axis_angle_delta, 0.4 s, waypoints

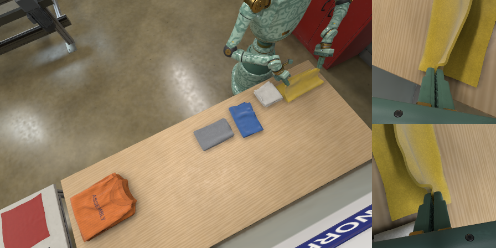R 440 -146 892, 56 38 -74, 79 2 61, 3. L 430 120 892, 57 -36 -73, -79 -1 -61, 2. Base. Camera 879 -990 2189, -36 8 -93, 43 90 -9

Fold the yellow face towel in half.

right position: -2.6 -0.3 -3.7; rotation: 0.06 -1.00 0.05 5.8; gripper: 0.0
left position: -2.9 -0.2 -3.6; rotation: 0.02 -1.00 0.09 5.6; gripper: 0.1
base: 0.0 0.0 0.0
